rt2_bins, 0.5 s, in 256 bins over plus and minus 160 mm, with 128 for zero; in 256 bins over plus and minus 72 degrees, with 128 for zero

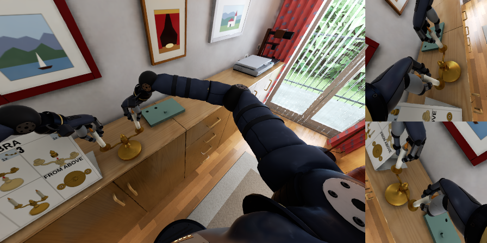R 601 12 196, 1 1 -100, 61 79 2, 12, tips 15 32 124, 24 59 125, 7 59 125, -10 43 56, -22 42 51. L 551 174 198, 3 0 -100, -77 63 -2, 12, tips 15 -31 124, 24 -59 125, 6 -58 125, -10 -43 56, -22 -42 51. Base. Camera 125 -32 596, 65 -28 -71, -39 -92 0

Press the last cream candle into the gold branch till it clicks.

0 128 128 124 128 128 128 255 129 138 123 127 123 126 127 123 126 128 128 128 128 128 128 128 128 124 128 128 128 255 128 117 123 127 133 126 128 133 125 128 128 128 128 128 128 128 128 128
